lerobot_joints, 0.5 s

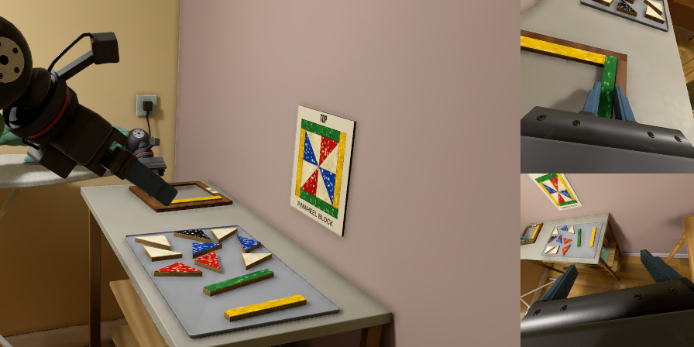R joints -6 76 65 124 -75 93 17, 466 -567 372, 74 32 -60, 31 -94 -12, 110. L joints 95 71 -98 85 -35 72 -83, 797 486 32, 7 -81 -58, -100 -8 -1, 23. Torso joints 469. Base. Camera 311 -1188 540, 44 87 -24, 90 -44 7
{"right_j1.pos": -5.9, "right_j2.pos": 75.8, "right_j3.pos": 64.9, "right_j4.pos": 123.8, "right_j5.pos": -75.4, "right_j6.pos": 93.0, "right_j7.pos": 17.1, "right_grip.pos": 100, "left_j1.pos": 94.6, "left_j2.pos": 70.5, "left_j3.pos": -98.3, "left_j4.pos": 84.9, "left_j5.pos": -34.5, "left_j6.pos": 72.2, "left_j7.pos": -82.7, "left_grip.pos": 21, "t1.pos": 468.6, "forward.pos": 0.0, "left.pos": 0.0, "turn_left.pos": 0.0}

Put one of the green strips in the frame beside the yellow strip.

{"right_j1.pos": -5.9, "right_j2.pos": 75.8, "right_j3.pos": 64.9, "right_j4.pos": 123.8, "right_j5.pos": -75.4, "right_j6.pos": 93.0, "right_j7.pos": 17.1, "right_grip.pos": 100, "left_j1.pos": 94.6, "left_j2.pos": 70.7, "left_j3.pos": -98.3, "left_j4.pos": 85.3, "left_j5.pos": -34.7, "left_j6.pos": 71.8, "left_j7.pos": -82.4, "left_grip.pos": 32, "t1.pos": 468.7, "forward.pos": 0.0, "left.pos": 0.0, "turn_left.pos": 0.0}
